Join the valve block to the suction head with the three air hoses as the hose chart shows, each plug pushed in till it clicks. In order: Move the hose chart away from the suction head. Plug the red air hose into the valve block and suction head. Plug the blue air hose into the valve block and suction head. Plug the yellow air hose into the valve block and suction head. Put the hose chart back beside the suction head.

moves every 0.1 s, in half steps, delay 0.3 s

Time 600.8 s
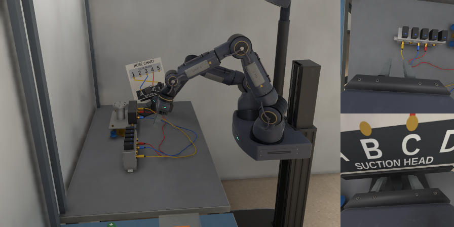C522 R463704796440550563573501569060e529619713 L479662606464593498494500600032e572574609

R500498500500500500460
R502498500500500500460
hold
R502498498500500500460
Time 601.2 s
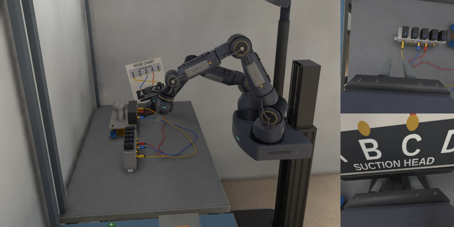C522 R463704796440550563573501569060e529619713 L479662606464593498494500600032e572574609

R502498498500500500460
R502498500500500500470
hold
R502496500
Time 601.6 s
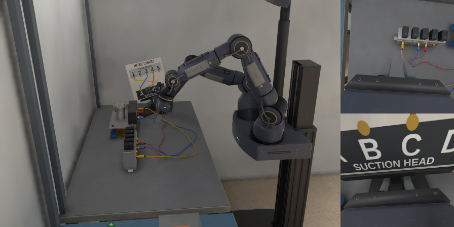C522 R463704796440550563573500569024e529619713 L479662606464593498494500600032e572574609

R502486500
R502474500
R502462500
R502460498
R504470498
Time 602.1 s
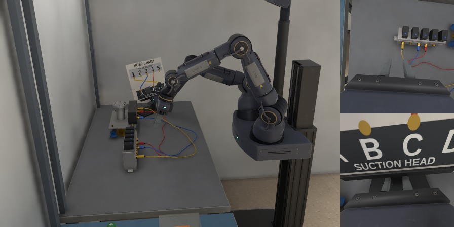C522 R463704796441551562573500569024e529619713 L479662606464593498494500600032e572574609

R502482498
hold
hold
R506484498502494502500
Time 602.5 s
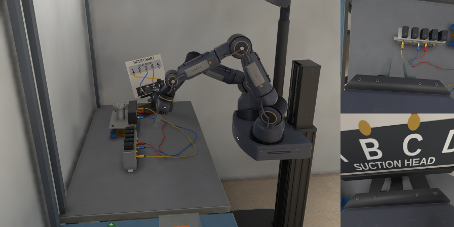C522 R463699796441551562573500569024e531614714 L479662606464593498494500600032e572574609

R510474496504488502500
R518470496502480502500e526456548
R522478494500474502500
R522480496500468502500
